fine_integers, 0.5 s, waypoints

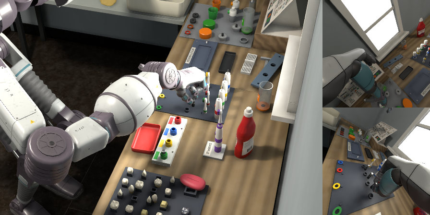R 601 247 43, 6 19 -98, 31 93 20, 0, tips 21 43 152, 25 69 154, 9 54 88. L 513 653 318, 0 0 -100, -100 0 0, 119, tips 21 13 152, 30 -130 154, 6 -130 154. Camera 1278 -934 1269, -41 60 -68, 83 55 -2
60141,24704,4306,4908,30552,3034,0,2108,4274,15232,2459,6881,15416,885,5391,8830,51321,65252,31751,22213,-22215,3,11900,2138,1349,15195,2990,-12959,15360,575,-13010,15448

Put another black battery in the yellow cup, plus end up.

60221,24503,5650,4972,30537,3035,21,2242,5487,14843,2635,5756,15019,887,5393,8099,51315,65247,31767,22214,-22217,11,11900,2138,1349,15195,2990,-12959,15360,575,-13010,15448
